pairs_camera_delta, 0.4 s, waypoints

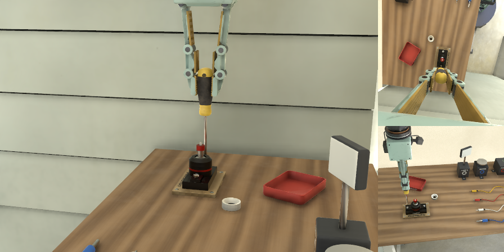R 35 -90 1034, 0 97 25, -97 -6 22, 30. Camera 1234, 0 -97 -25

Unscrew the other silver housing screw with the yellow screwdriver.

position x=-3 y=-1 z=+1 rotation rx=+0.0 ry=+36.3 rz=+9.3 grip=-9
